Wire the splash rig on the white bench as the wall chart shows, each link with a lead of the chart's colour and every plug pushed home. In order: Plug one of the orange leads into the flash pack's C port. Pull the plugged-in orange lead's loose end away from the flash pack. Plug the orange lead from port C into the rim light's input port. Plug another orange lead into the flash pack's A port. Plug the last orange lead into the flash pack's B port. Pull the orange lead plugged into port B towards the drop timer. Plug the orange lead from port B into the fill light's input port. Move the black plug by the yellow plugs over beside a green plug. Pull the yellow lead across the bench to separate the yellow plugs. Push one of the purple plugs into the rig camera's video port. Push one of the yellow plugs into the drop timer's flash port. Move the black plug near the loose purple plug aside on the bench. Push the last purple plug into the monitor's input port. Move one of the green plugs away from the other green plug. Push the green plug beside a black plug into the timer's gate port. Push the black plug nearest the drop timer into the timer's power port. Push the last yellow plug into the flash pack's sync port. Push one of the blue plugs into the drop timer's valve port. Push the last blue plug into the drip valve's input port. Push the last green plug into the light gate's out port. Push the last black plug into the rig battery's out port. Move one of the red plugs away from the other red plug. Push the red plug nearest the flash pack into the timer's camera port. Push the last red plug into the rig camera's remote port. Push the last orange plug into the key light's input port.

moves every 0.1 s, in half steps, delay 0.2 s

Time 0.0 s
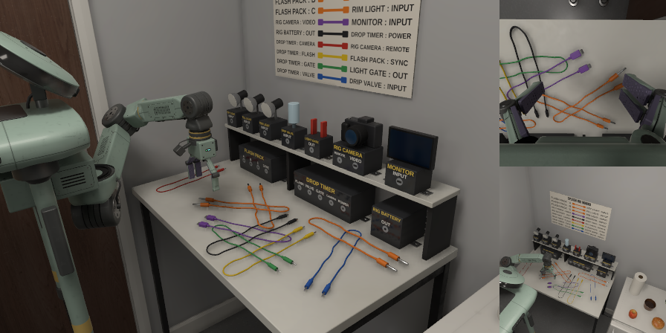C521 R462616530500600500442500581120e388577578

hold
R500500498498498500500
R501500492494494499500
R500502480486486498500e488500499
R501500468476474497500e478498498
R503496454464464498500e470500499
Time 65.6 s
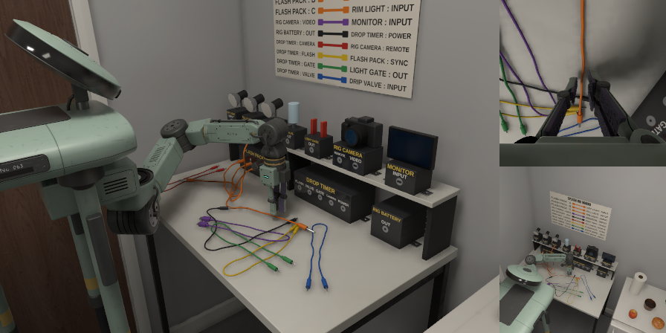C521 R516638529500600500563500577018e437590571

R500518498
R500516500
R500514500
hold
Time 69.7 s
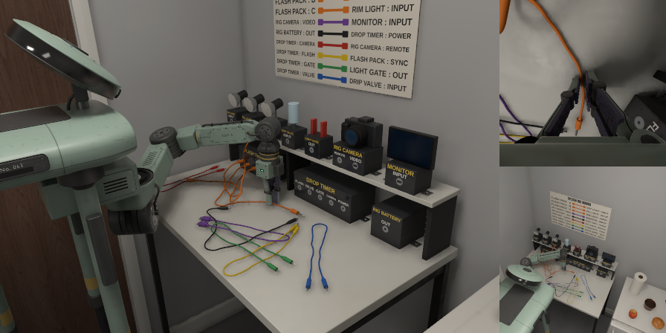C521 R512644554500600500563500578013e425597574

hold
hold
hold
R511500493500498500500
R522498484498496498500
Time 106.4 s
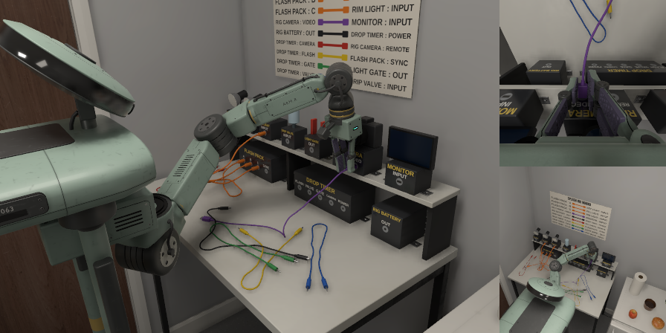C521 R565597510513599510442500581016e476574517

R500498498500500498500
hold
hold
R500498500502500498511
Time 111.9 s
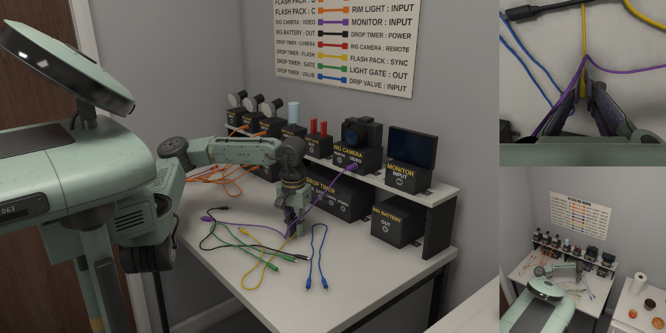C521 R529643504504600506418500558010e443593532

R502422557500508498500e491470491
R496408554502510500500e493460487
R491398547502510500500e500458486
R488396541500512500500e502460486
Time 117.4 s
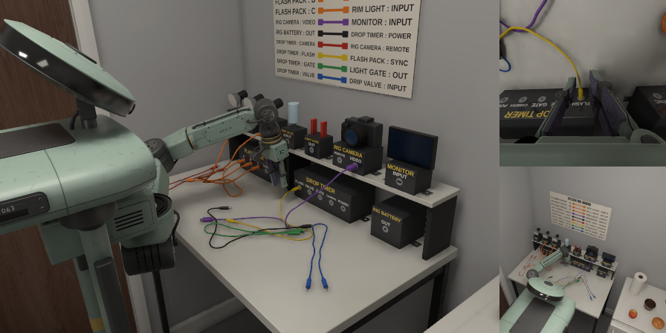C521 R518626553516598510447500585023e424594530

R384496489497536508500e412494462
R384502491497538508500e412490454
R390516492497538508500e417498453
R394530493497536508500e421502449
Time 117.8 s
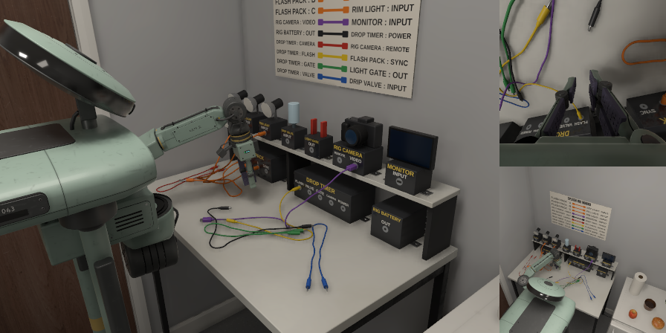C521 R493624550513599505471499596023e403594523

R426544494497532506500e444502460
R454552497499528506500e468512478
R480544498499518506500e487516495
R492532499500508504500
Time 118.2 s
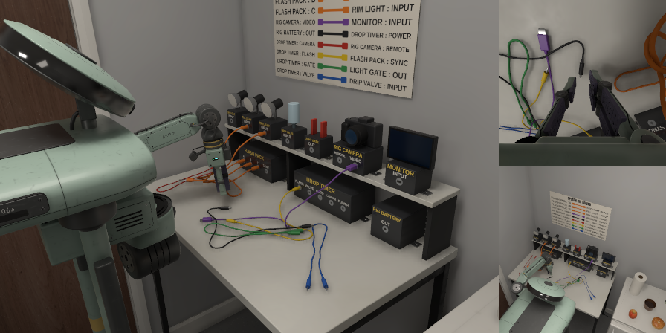C521 R472630549510599501497500600023e386594513

R500516500
R500506500
R500502500
hold
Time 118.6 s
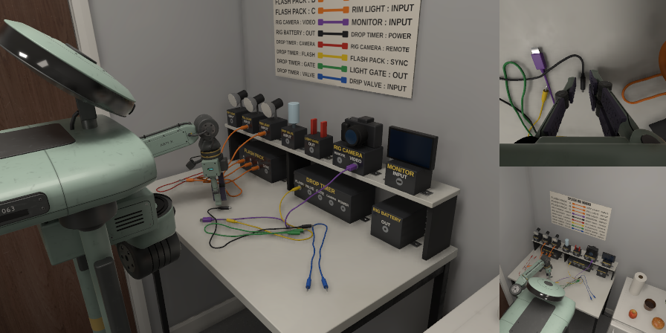C521 R469638548507600500506500600023e384597512

hold
R500508500
R500514500
R500516500498500498500
R500516500
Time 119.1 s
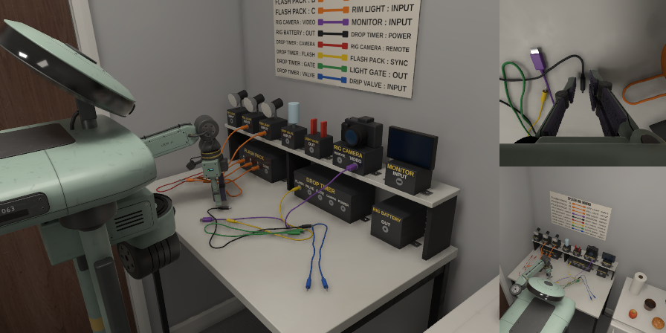C521 R469638548507600500506500600023e384597512

R500516500500502500500
R500514500500502500477
R500510500500500500500
R500506500
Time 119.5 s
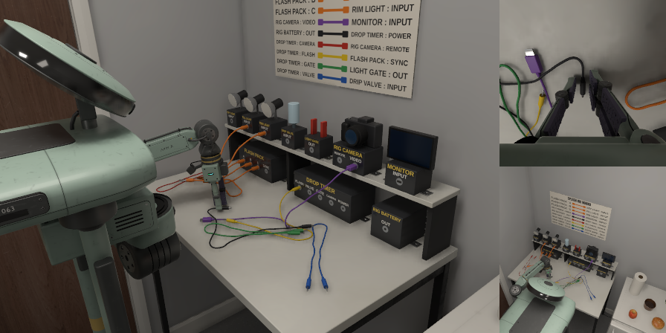C521 R469642549508600499506500600023e384600513

R500502500
hold
hold
hold
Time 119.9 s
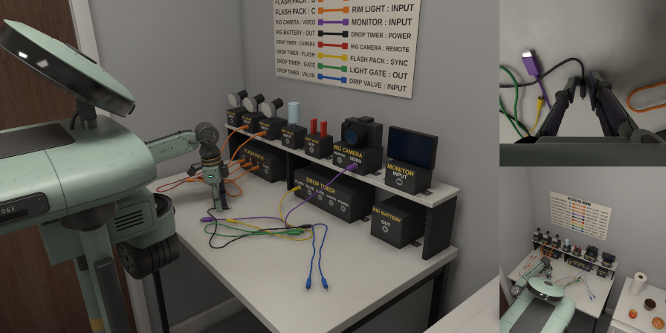C521 R469643549508600499506500600023e384601513

hold
hold
hold
Re501524506
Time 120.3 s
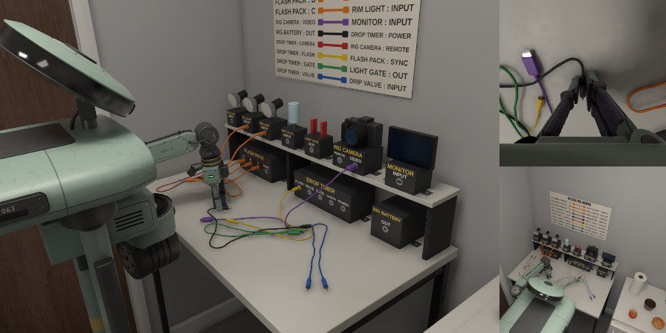C521 R469644549508600499507500600010e384601513

Re507542513
R500500500e507548513
R498488502e509532511
R494474501500496500500e506508505
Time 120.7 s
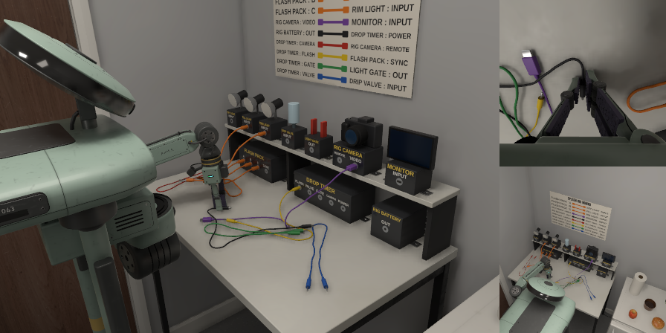C521 R469643549508600499506500600009e384605514

R488464503500480502500e498488498
R481460504500462502500e493472491
R475458507500448500500e486468484
R467462508500436500500e478470478
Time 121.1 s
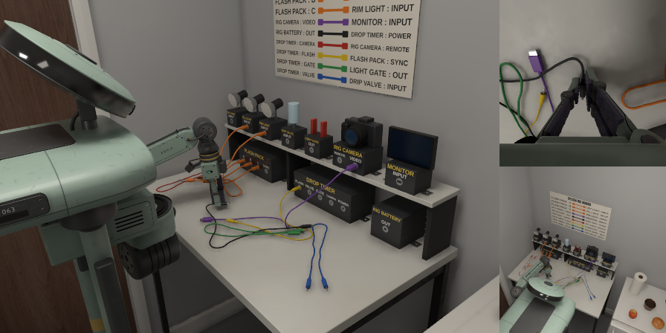C521 R468639549508600500500500600009e385608515

R461472508500432500500e477470473
R459480508500432500500e475472471
R455486509500430500500e473476469
R451492511500432500500e473480467
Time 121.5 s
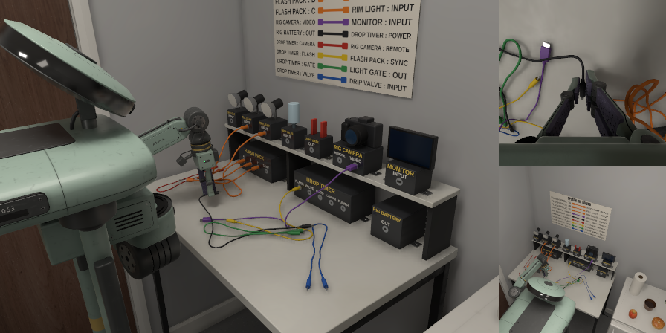C521 R461631550507600503456500590009e381601510

R449498509500430500500e475482467
R449500507500430502500e475484467
R449502505500430502500e477482467
R449506503500430500500e478484465
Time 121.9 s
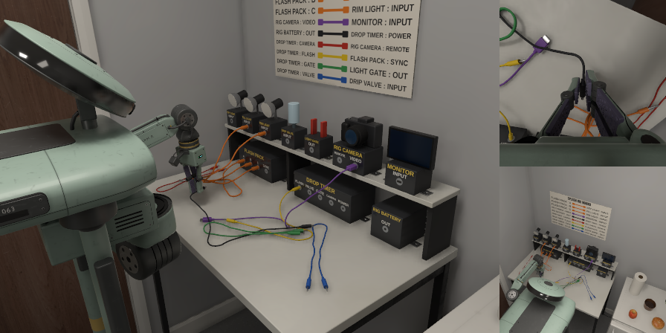C521 R450629553505600506416500555009e375597503

R452508499500432500500e478486465
R452510495500432500500e478488463
R455516489500430500500e478486461
R458522483500430500500e478494463
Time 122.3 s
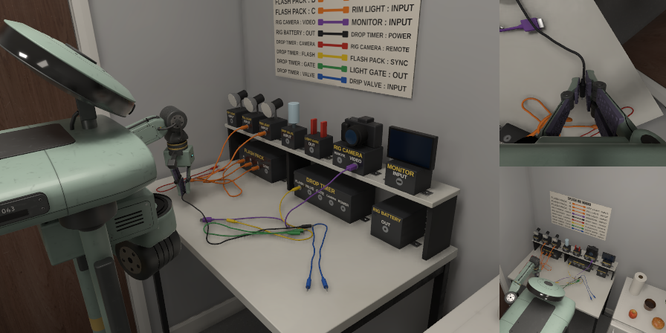C521 R439630553500600508400500505009e370594496

R464528482500432500500e482526482
R472536483500434500500e484566500
R481538488498450502500e489558505
R489536493498466502500e495544506
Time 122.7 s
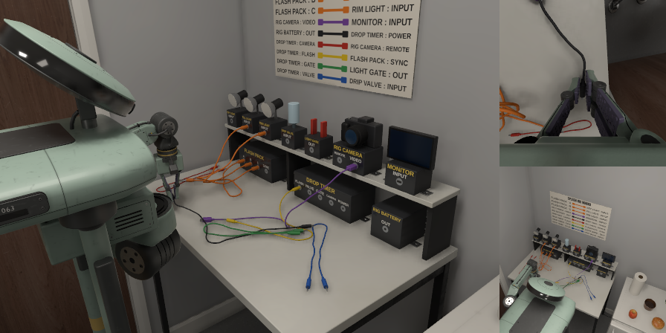C521 R430634550497600507411500454009e365594489

R496526498500482500500e498530504
R500518500
R500510500
hold
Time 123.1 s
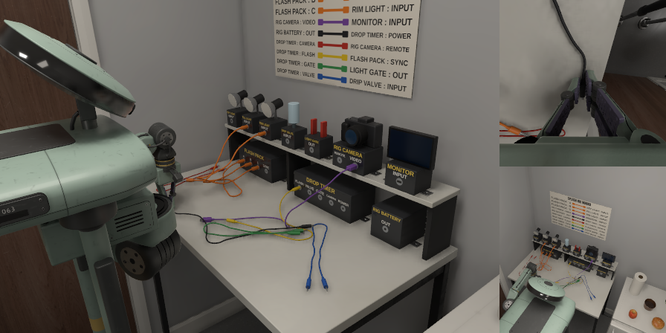C521 R427642548495600505427500431009e363605489

hold
hold
R493496505500512500500e502514504
R485492512500524500500
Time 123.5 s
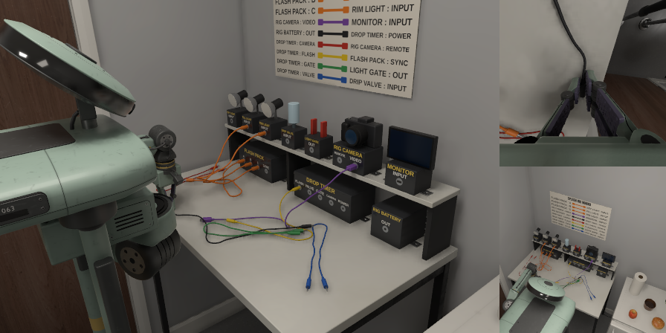C521 R427643548495600506428500431009e363606489

R476492521500538500500
R471494527500550500500e502526504
R471500529500554500500e500536504
R475506527500552502500e502524504
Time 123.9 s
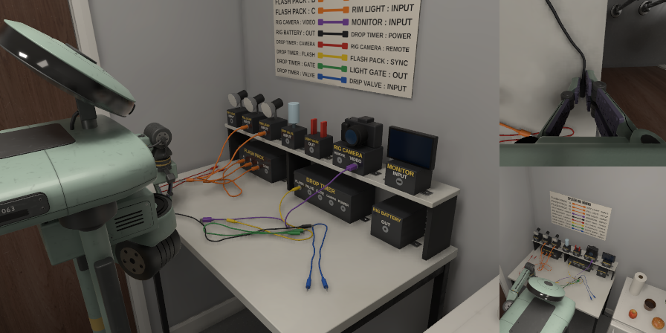C521 R423642552496600506414500449009e363609489

R482508520500542502500e498508498
R489510513500530500500
R493502507502516500500
hold
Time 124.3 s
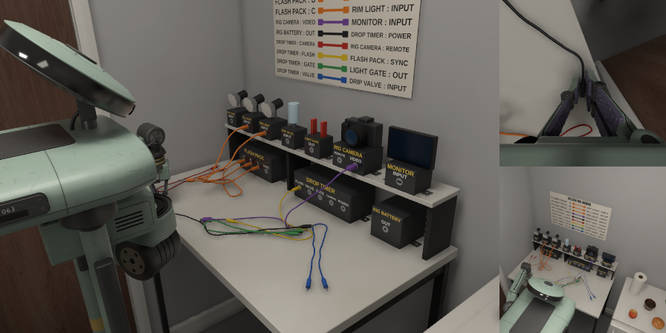C521 R418643557499600507402500482009e363614490

hold
hold
R513502495500504500500
R525502493500508500500e502482502
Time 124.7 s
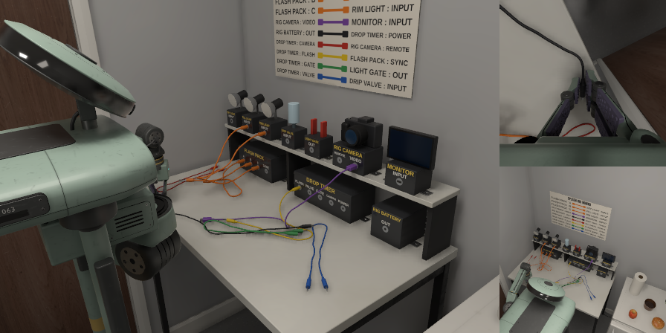C521 R418643557499600507401500487009e363615490

R533500492500510500500e502462500
R533500492500508500500e502460500
R525500495e502470500
R512500497498502498512e500472496
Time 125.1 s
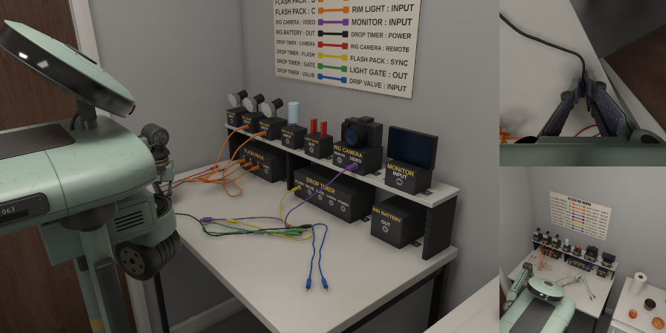C521 R423644556499600508400499492009e363611490

R504500498
R500500500500500500500
hold
hold
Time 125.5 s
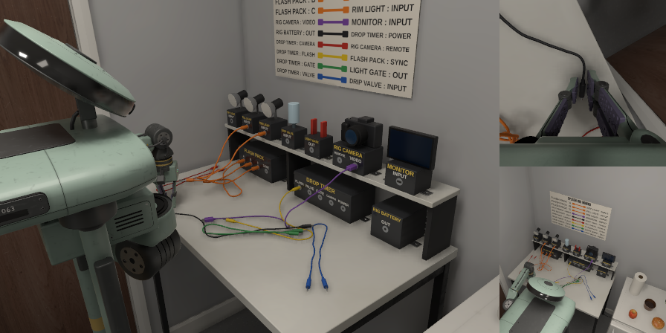C521 R426644555500600507400500494019e364605490

hold
R500484500500500500507e500480496
R502468498500504500500e502470496
R502460498500520500500e502478498
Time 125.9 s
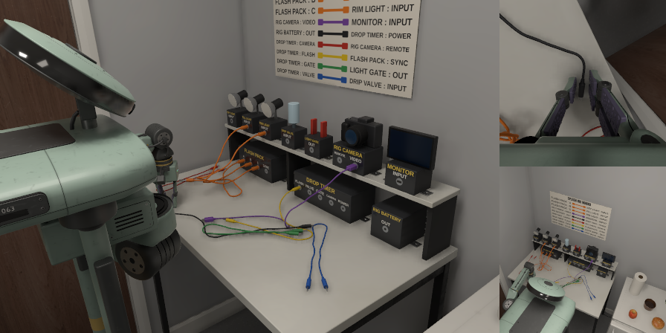C521 R426643555499600507400500494022e364605490

R504462498500540500500e502476496
R508462497500564500500e502476496
R511462493500582500500e502484498
R517466490500590498500e504478498
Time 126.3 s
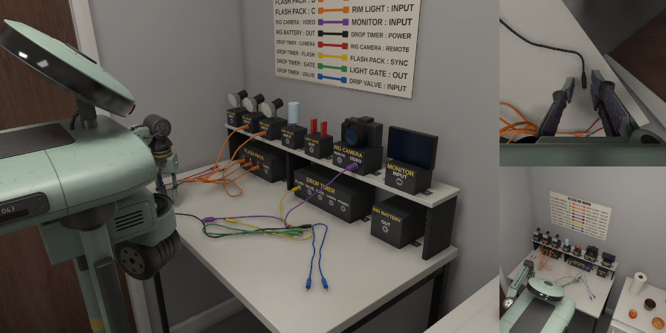C521 R427635555501600507401500515029e364599489

R522470486500590500500e506468497
R524472484500590500500e508474501
R528478483500588498500e508472499
R530482481500590498500e509484507
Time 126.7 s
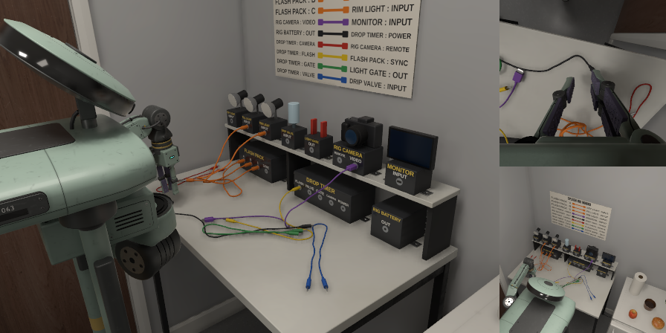C521 R431627552505600505433500574029e365594489

R530486479500590500500e511488511
R532490479500590500500e513490513
R534492480500590498500e514496520
R534494480500590498500e514492518
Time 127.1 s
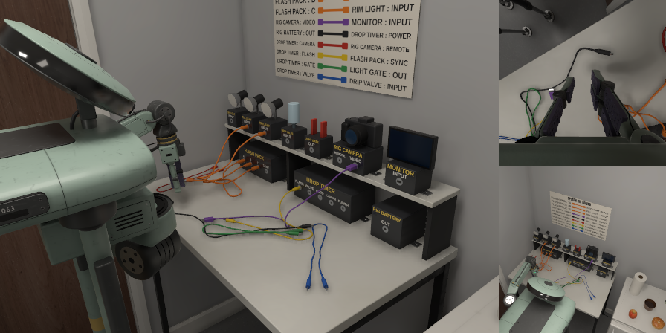C521 R437624548508600500494500600029e367590490

R532498479500588500500e516498522
R533498477500590500500e520490520
R535500478498592500500e520492522
R535502478498590500500e522484520
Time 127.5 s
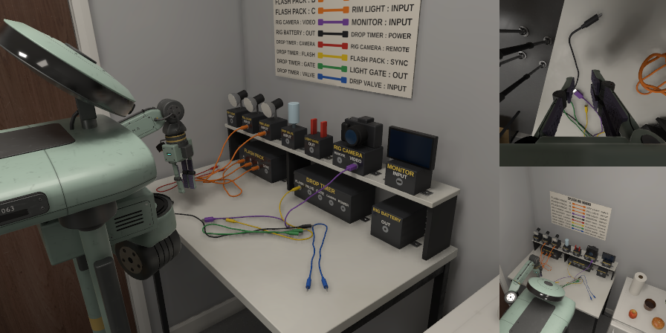C521 R445623543507600495558500581029e371589494

R535504478498590500500e522490522
R532504479500590500500e521496524
R532506479500588498500e522494520
R532510479498590498500e521502524
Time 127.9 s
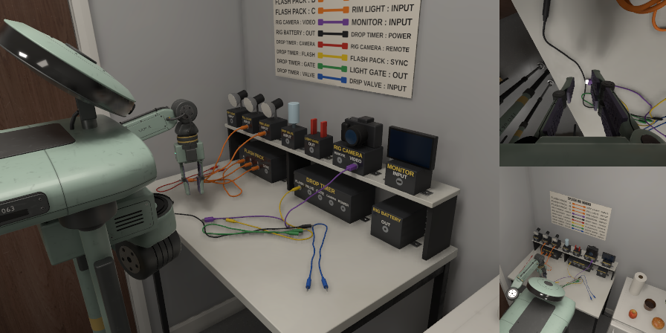C521 R452623538502600491597501526029e375586499

R530512481498590500500e522494520
R530514481500590500500e524498523
R528518481500588500500e521520530
R526522485500588500500e520534534
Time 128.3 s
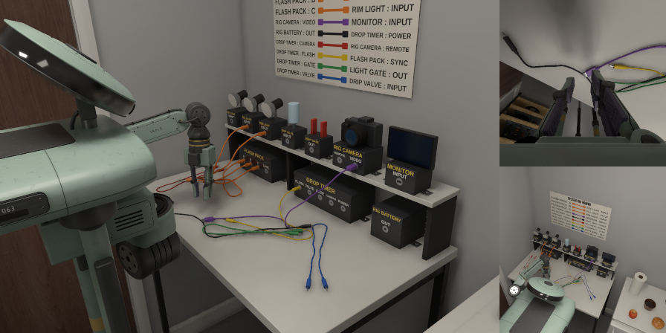C521 R459625534495599491591500458029e380585504

R521526488500586500500e516510518
R517528490498572500500e509504509
R509528493500558500500e508542521
R504530496500546500500e512596540
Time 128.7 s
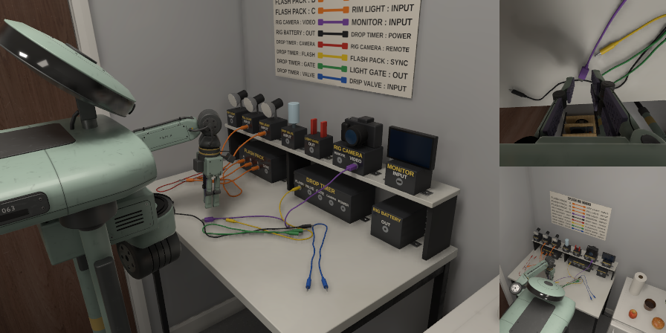C521 R465631531491599495546500411029e385589510

R504528498500528500500e520604540
R502522498500512500500e516574524
R500514500
hold
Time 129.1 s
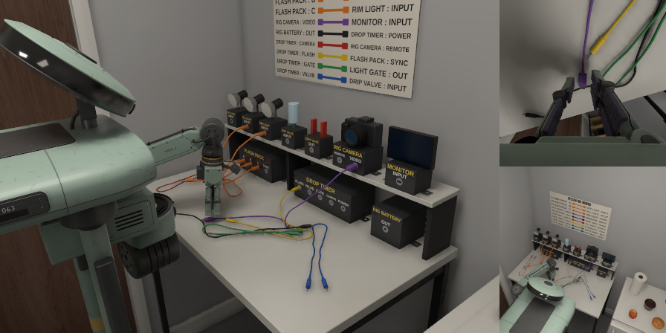C521 R466637530490599498519500402029e388604516

R500502500
hold
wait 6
R500506500
R498512500
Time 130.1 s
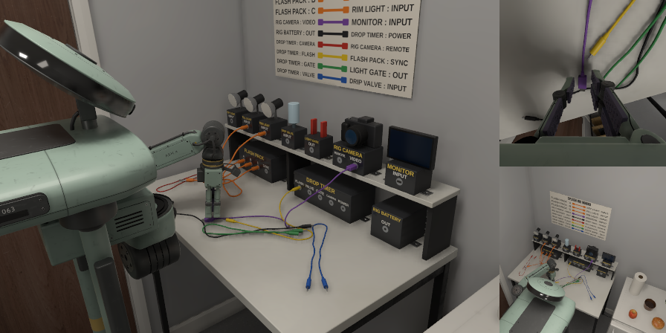C521 R466638530490599498519500402029e388609518

R498516500
R500516500
R500516500e502520502
R500514500500500500471
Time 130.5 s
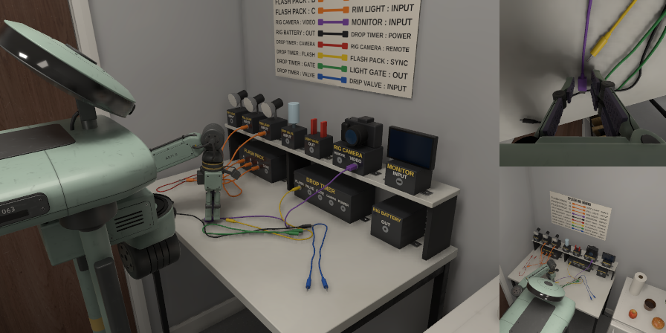C521 R465641530490599498519500402029e388610517

R500508500
R500504500
hold
hold
